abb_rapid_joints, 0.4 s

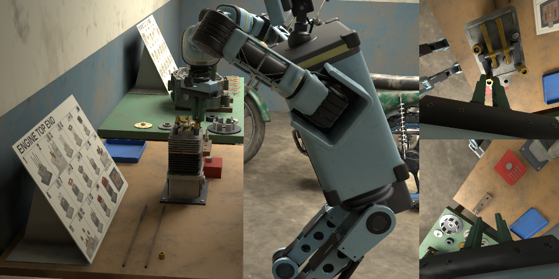R joints 155 69 -108 122 111 -98 89, 390 -329 316, 0 0 -100, 60 80 0, 25. L joints 148 4 -112 100 -60 68 142, 408 -41 246, 0 0 -100, 85 -53 0, 13. Torso joints 412. Base. Camera 292 1693 760, 4 -95 -32, -100 -6 3
T_ROB_R: MoveAbsJ [154.7,68.6,-108.1,121.8,110.9,-98.3,89.3], vmax, fine, tool0;
T_ROB_R: g_MoveTo 25.3;
T_ROB_L: MoveAbsJ [148.0,3.9,-111.6,99.9,-59.7,68.4,142.0], vmax, fine, tool0;
T_ROB_L: g_MoveTo 13.1;
Set_torso [412.4];
Set_base [0.0,0.0,0.0];

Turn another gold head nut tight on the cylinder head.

T_ROB_R: MoveAbsJ [154.9,68.6,-108.0,121.8,111.0,-98.4,89.3], vmax, fine, tool0;
T_ROB_L: MoveAbsJ [142.0,6.0,-105.0,99.9,-65.9,74.7,93.7], vmax, fine, tool0;
T_ROB_L: g_MoveTo 0.0;
Set_torso [411.4];
